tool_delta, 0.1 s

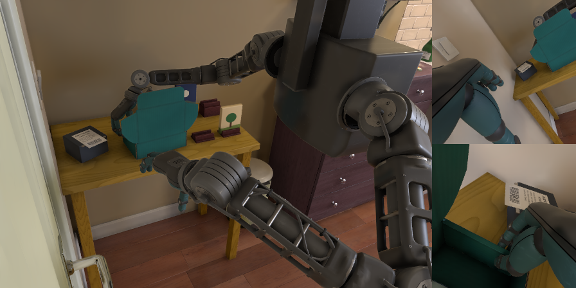R -308 690 1133, 17 98 -11, -82 7 -57, 5, tips 15 37 124, 21 57 125, 4 57 125, -13 57 121. L -75 479 575, -26 91 31, 61 41 -68, 96, tips 15 12 123, 21 -106 124, 4 -106 125, -13 -107 122. Base. Camera 752, 4 53 85, 100 -7 0

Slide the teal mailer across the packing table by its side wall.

R539504508503500485495t502514494i500493497m500496498r500498499 L500500500t500500500i500500500m500500500r500500500 B500500500
